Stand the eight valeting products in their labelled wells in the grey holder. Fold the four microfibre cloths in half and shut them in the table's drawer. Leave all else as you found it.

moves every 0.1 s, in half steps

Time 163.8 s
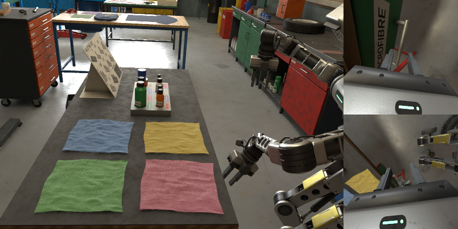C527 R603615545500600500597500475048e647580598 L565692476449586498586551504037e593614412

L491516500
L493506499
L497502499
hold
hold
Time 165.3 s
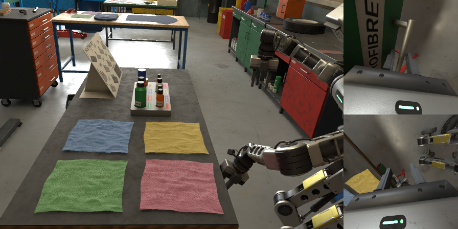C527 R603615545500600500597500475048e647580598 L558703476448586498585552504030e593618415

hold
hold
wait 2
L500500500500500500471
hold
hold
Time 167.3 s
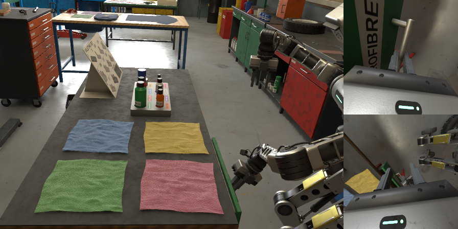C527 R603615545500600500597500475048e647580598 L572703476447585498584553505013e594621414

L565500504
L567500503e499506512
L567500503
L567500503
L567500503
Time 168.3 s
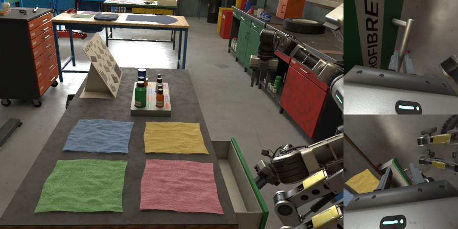C527 R603615545500600500597500475048e647580598 L595703477446584498584554505013e595628419

L549500502
L540500502
hold
hold
hold
L526500499
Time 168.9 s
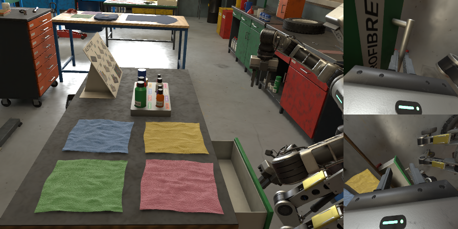C527 R603615544500600500597500475048e647581598 L598703478446584498584554505013e595630420

L529500500
L533500500
L536500501
L533500500
L530500499
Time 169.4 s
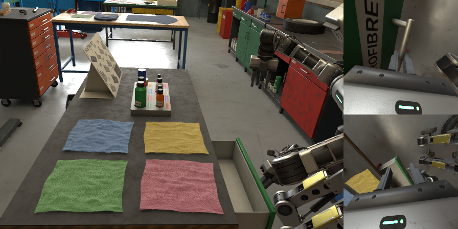C527 R603615545500600500597500475048e647581598 L600703478446584498584554505013e596631421

hold
hold
hold
L530500499e499500512
L538500501e499504513
L547500501
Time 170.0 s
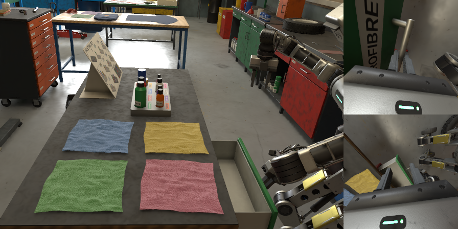C527 R603615545500600500597500475048e647580598 L601703478446584498584554505013e595631422

L554500502
L558500502
L560500502
L558500502
L557502501
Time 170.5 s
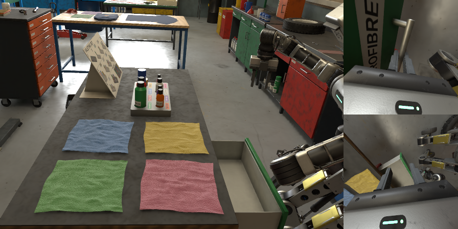C527 R603615545500600500597500475048e647580598 L611703478446584498584554505013e597635426

L557502501
L560502502
L558502502
L555502501
L547502501e509516520
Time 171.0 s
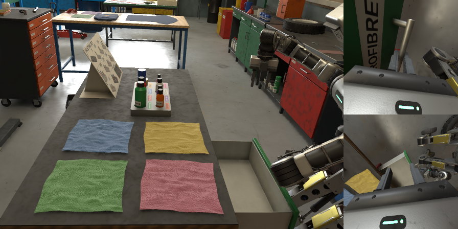C527 R603615545500600500597500475048e647580598 L620703479446584498584554505013e600641430

L538502501
L529502500
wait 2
L522502499
L517502499
L513502499
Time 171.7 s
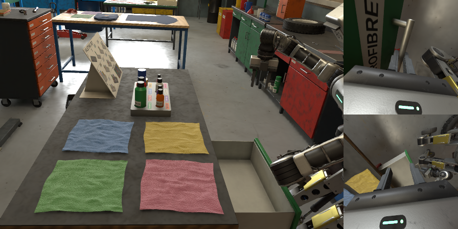C527 R603615545500600500597500475048e647580598 L621703479446584498584554505013e600641431

L506502499
L504502498
L501502497
hold
hold
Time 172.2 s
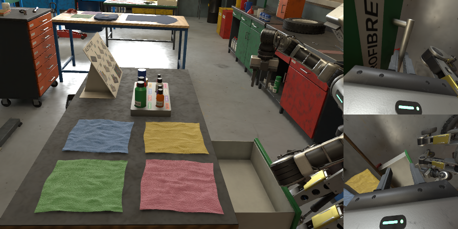C527 R603615545500600500597500475048e647580598 L621703479448585498585552504013e600641431

L501502497499500498521
hold
L500500500
hold
hold
L500500500
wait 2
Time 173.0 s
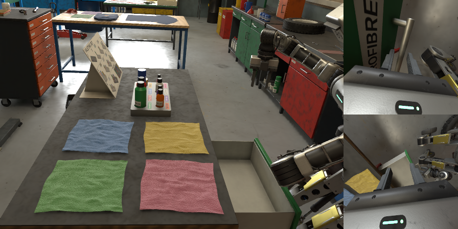C527 R603615545500600500597500475048e647580598 L621703479448586498585552504034e600641430

L500496500500500500510
L502492499
L504484500
L504478500
L503472503
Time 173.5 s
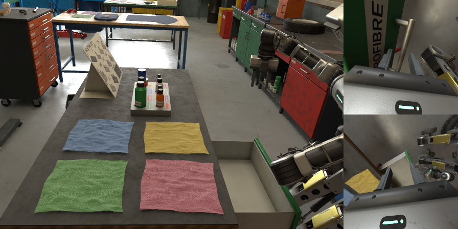C527 R603615545500600500597500475048e647580598 L622699479448586498586552504044e599640431

L504468505499500498500
L502462510500500496500
L500458515501500493500e488478512
L497454523500500491500e478460523
L497450528500500489500e471440533
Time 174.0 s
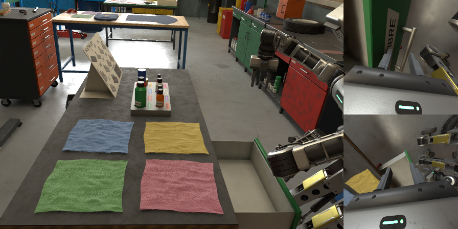C527 R603615545500600500597500475048e647580598 L622688483454589498588546504044e596635434

L497446528500502485500e471426528
L497446523500502485500e471418519
L498444516501502482500e479418507
L500444511500502480500e485430491
L501442506499502478500e489446474
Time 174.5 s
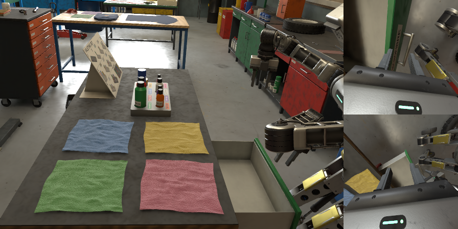C527 R603615545500600500597500475048e647580598 L622673488469595499595531503044e590614437

L497444503500504480500e494464468
L484448494499504483500e497470453
L471452484499506487500
L458456475500506489500
L448460468500506491500
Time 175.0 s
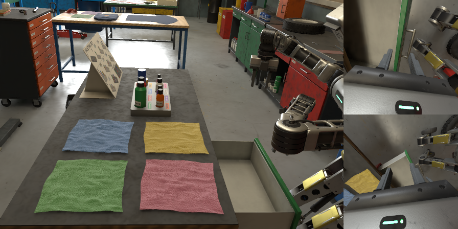C527 R603615545500600500597500475048e647581598 L615659484482598499598518498044e589605424

L442462465499508494500
L442464465499508494500
L443464462499508494500
L443462462499506494500
L442462463498506496500
